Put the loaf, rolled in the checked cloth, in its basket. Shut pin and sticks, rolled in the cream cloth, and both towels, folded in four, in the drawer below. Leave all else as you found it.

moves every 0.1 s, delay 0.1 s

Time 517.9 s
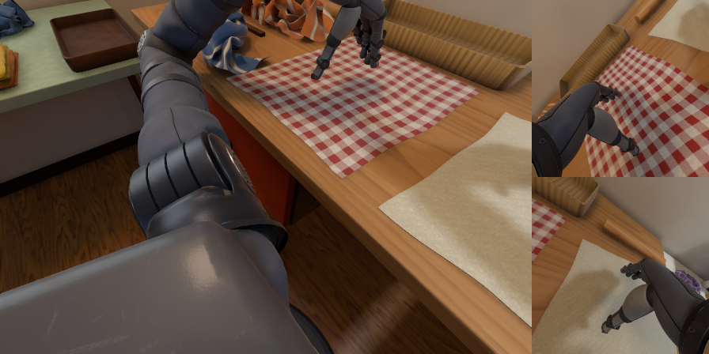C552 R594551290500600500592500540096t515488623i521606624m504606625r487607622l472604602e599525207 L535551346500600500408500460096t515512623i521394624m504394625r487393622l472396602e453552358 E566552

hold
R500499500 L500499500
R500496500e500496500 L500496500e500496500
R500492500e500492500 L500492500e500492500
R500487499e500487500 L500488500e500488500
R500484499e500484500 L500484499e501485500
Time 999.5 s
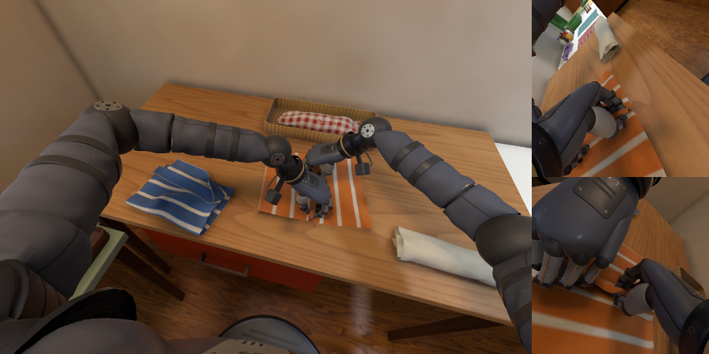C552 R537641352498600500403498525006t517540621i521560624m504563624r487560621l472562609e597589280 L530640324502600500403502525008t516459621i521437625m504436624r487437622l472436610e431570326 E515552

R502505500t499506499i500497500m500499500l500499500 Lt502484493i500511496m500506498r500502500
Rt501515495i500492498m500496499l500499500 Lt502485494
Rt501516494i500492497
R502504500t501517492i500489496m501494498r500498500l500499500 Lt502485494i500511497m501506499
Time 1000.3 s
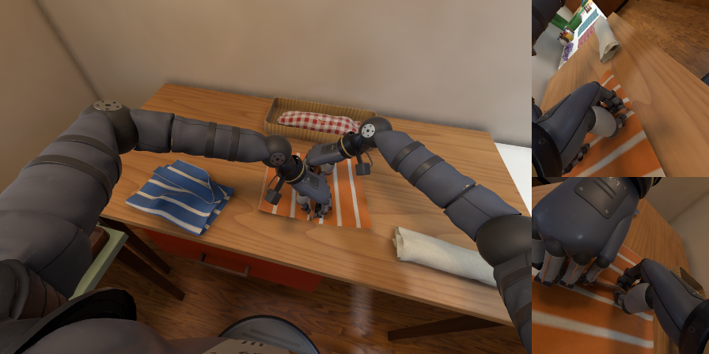C552 R537640352498600500403498525001t518544621i521560624m505561624r487559622l473560609e597589280 L530640324502600500403502525004t515456621i521437625m504437624r487440622l472439610e431570326 E515552

Rl500499500 Lm500507498
R501505500t500517492 Ll501501500
hold
Rm500494498 Lt504484493i500513496m500508498r501502500
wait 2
Ri499487496 Lt504483492i499513495l500501500
hold
R501503501r500498500l500499500 L499503500
R502500501t501518492m500494498 L499499500
R502494501 L499494501
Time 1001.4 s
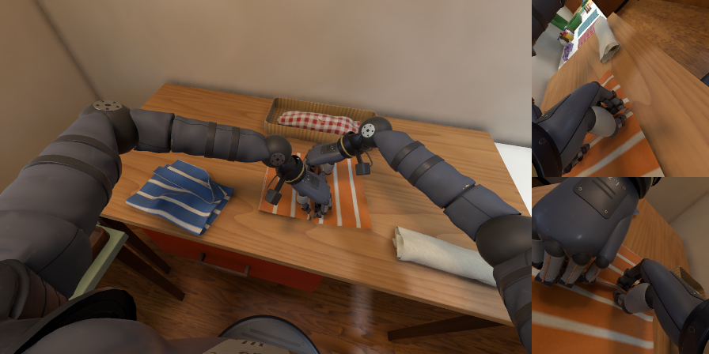C552 R537640352498600500403498525001t517544621i521559625m504560624r487557622l473558609e597589280 L530640324502600500403502525003t514456621i521438625m504438625r488441622l473441610e431570326 E515552

R501488501m500493498 L499488500
R500483500t501519491i499486495r501498499l500499500 L500483499i499513496m500506498r500502500
R500481500 L500481499
R500480500i500485494l500499500 L500481499l500501500
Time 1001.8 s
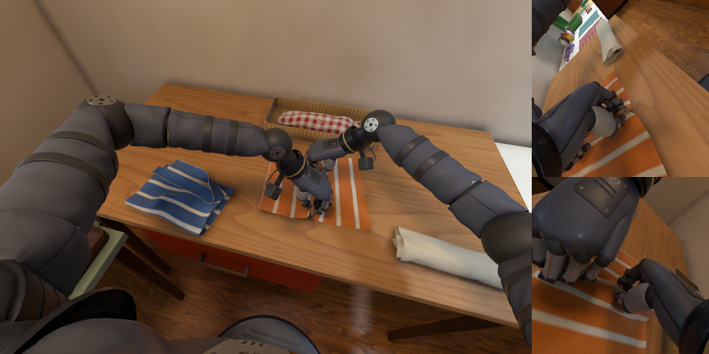C552 R537635352499600500403499525000t517544622i520560625m504559625r487556622l473557609e598587279 L530635324501600500403501525001t513455620i521439625m504440625r488442622l473441610e430567326 E515552

R500481500m501493497 L500481500t505483492i499514495
R500482500r500499500l500499500 L500481500m501506497r500502499
R500481500 L500481500e498488501
R500480500 L500482499e498487501
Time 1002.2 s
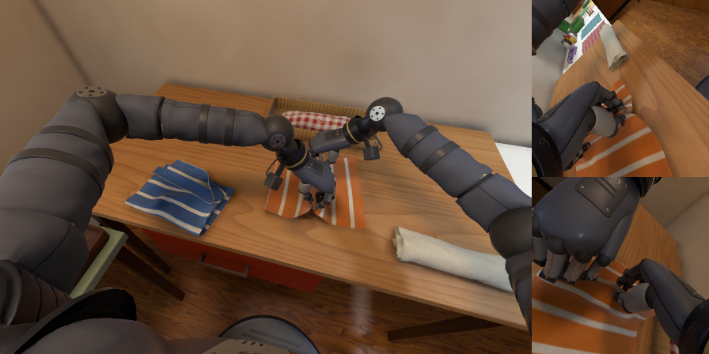C553 R537627352499600500403499525000t518544622i522560625m504559625r488555622l473556609e600583280 L530627324501600500403501525001t513455621i521439625m504441625r488442622l473442610e429563326 E515552

R500481500 L500482499
R500482500 L500482500
R500481500 L500481500
R500481500 L500481500
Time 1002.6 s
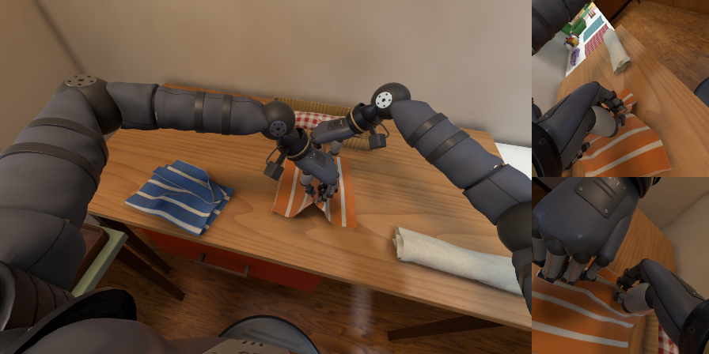C552 R537619352499600500403499525000t518544622i522560625m504559625r488555622l473556609e601580281 L530619324501600500403501525001t513456621i521439625m505441625r488443622l473442610e429559326 E515552

R500481500 L500481499
R500481500e502489503 L500482499
R500482500e502488503 L500481500
R500482500 L500481500
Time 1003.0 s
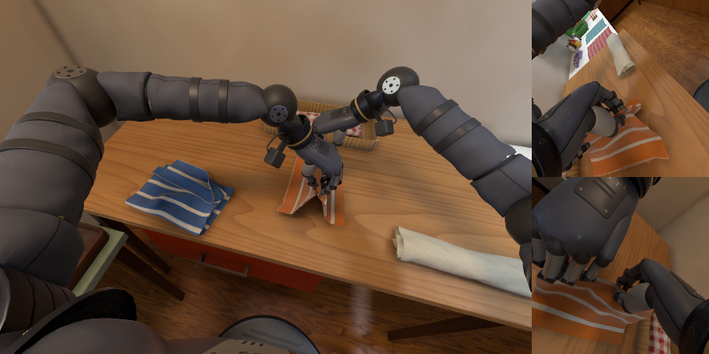C552 R537611352499600500403499525000t518544622i522560625m504559625r488555622l473556609e601576282 L530611323501600500403501525001t513456621i521439625m505441625r488443622l473442610e428555327 E515552

R500482500 L500481500
R500481500 L500482499
R500481500 L500481500e501489500
R500481500 L500481500e500487499
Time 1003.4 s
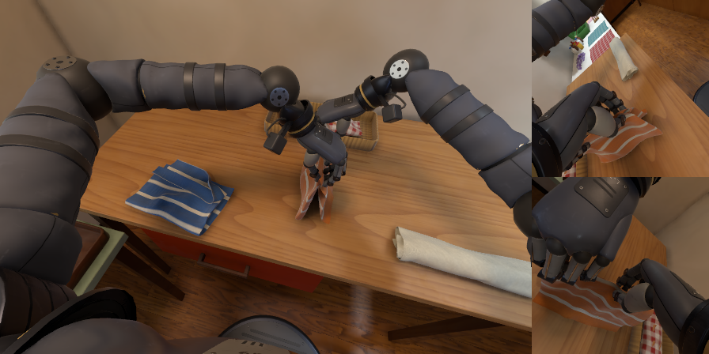C553 R538603352499600500403499525000t518544622i522560625m504559625r488555622l473556609e602572283 L530603323501600500403501525001t513456621i521439625m505441625r488443622l473442610e428552326 E515552

R500481500 L500482500
R500483500 L500483499
R500481501 L500481500
R499487500 L500486499
